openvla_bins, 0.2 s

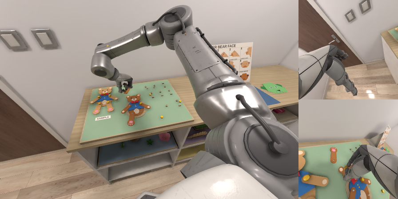R -148 -55 680, -2 73 68, 69 -48 54, 0, tips 18 39 122, 19 62 123, 7 48 73, -11 45 65. L -594 40 199, 0 74 67, 58 55 -61, 104, tips 9 10 133, 25 -112 135, 6 -113 135, -11 -113 131. Base. Head -35 42. Camera 499, 0 -74 -67

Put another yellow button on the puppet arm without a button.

141 152 106 128 154 152 0 128 129 127 129 127 128 128 128 127 128 128 127 128 128 128 128 128 128 255 128 128 128 128 128 128 128 128 128 128 128 128 128 128 128 128 128
